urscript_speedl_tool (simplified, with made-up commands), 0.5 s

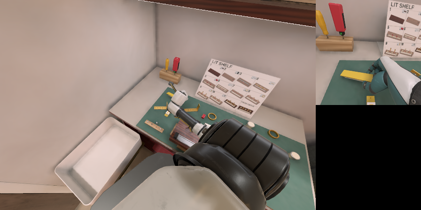R 145 656 582, -29 87 40, 81 -1 59, 11, tips 15 28 124, 15 64 125, 6 44 67, -10 41 60, -21 41 55. Base. Head -38 52. Camera 711, 0 79 61, 100 0 0

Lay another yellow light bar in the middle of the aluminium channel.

speedl(in_tool([0.021, 0.030, -0.052, 0.12, -0.60, -0.33]), a=5)
rq_move(255)
set_thumb([0.000, 0.000, 0.000])
set_index([0.000, 0.000, 0.000])
set_middle([0.000, 0.000, 0.000])
set_ring([0.000, 0.000, 0.000])
set_little([0.000, 0.000, 0.000])
set_base([0.000, 0.000, 0.000])
set_head([0.00, 0.00])
